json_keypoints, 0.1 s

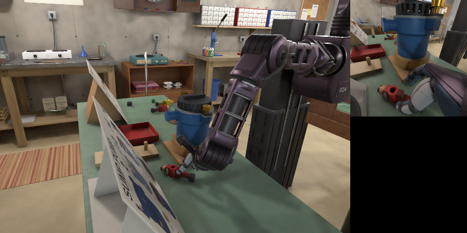R 5 -603 844, -51 -34 -79, -57 82 1, 43, tips 13 11 105, 20 68 106, 6 66 106, -8 34 55, -18 33 50. Base. Camera 501 -923 1245, -80 46 -37, 49 87 3
{"arm": {"points": [65.1, -561.8, 939.1, 22.4, -628.8, 843.8, -13.4, -576.8, 844.2], "thumb": [12.6, 11.5, 104.7], "index": [20.2, 68.4, 105.8], "middle": [5.7, 66.1, 105.6], "ring": [-8.5, 34.3, 55.0], "little": [-17.9, 32.8, 49.9]}, "base": [0.0, 0.0, 0.000]}

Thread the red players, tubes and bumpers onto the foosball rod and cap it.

{"arm": {"points": [55.1, -566.9, 924.3, 11.1, -631.3, 829.1, -20.3, -586.4, 829.0], "thumb": [12.6, 14.7, 104.7], "index": [20.2, 63.4, 105.8], "middle": [5.7, 60.1, 105.6], "ring": [-8.5, 34.3, 54.6], "little": [-17.3, 32.9, 49.1]}, "base": [0.1, 0.1, 0.000]}
